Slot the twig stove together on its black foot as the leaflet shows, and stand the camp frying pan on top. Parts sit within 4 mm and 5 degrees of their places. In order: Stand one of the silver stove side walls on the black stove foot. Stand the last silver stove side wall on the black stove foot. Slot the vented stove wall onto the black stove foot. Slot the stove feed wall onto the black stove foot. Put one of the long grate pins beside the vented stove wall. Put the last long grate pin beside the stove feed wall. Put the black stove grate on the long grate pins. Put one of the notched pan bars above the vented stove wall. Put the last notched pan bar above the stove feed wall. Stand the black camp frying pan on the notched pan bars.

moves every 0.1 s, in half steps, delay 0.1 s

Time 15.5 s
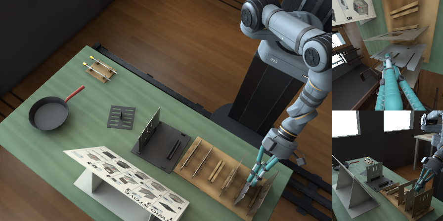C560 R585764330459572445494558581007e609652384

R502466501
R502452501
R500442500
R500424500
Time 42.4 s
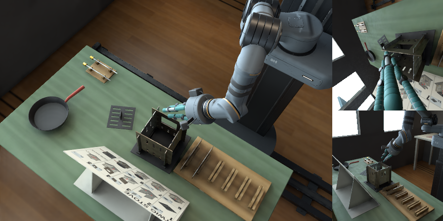C560 R511748391440572535579560512022e563641389

hold
hold
hold
B500494500
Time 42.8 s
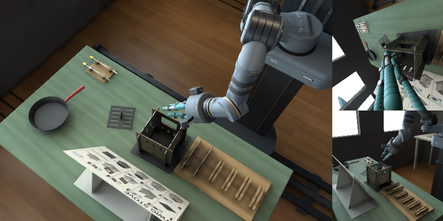C560 R511746391440572536579560512022e563639389

B500484500
B500472500
B499461499
B499452499
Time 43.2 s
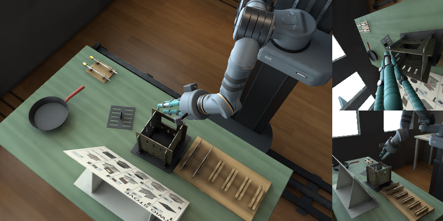C560 R504746395440571536579560512022e558640392

B500445499
B500440499
B500437499
B499436499
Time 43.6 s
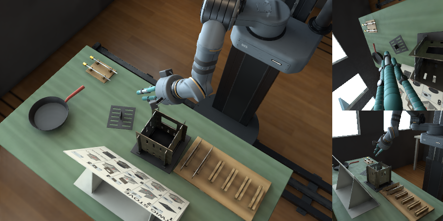C560 R483746410440571536579560512022e538640406

B499437499
B500440500
B500446500
B500453499
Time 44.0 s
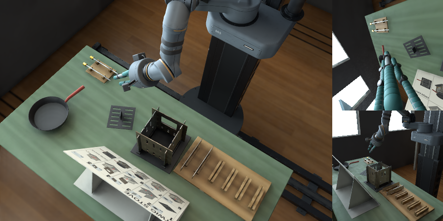C560 R460746427440572536579560512022e515640423

B500462499
B500472500
B500483500
hold
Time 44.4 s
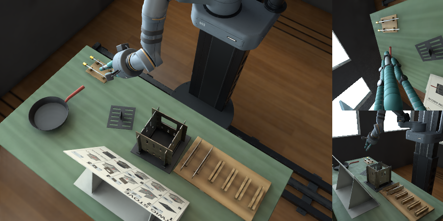C560 R447746436440572536579560511022e501639433

hold
hold
hold
hold
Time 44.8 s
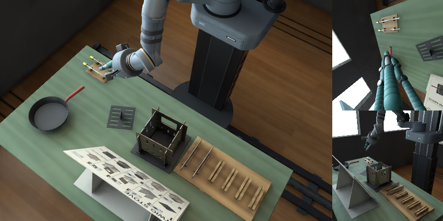C560 R448746436440572536579560512022e500640434

hold
hold
R498502499500500500505
R487510500494502498500
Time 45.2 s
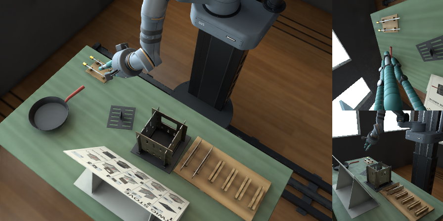C560 R447746436440572536579560512022e499640434

R473522503489504494500
R455538507483506490500
R440550506474508489500
R430556511471508487500
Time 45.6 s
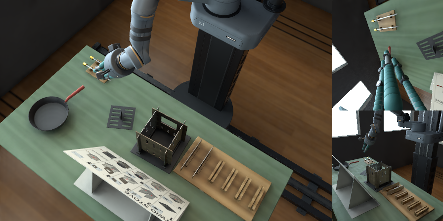C560 R440753437446578531583556503027e493641437

R427556519467506484500
R429552526465506485500
R431546533465506485500
R438542542465506485500
